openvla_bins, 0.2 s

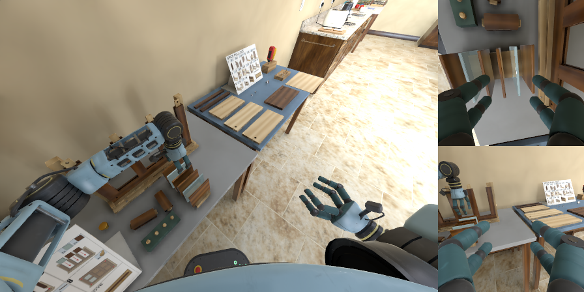R 301 138 466, -58 -56 59, 82 -40 42, 60, tips 19 -38 131, 19 38 131, -19 38 131, -19 -38 131. L -173 71 616, -10 60 80, -68 -63 39, 61, tips 19 38 131, 19 -38 131, -19 -38 131, -19 38 131. Base. Camera 1466, 0 -64 -77

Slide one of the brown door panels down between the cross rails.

128 128 128 128 128 128 138 128 128 128 128 128 128 128 128 128 128 128 128 131 137 131 123 128 113 138 128 128 128 128 128 128 128 128 128 128 128 128 128 128 128
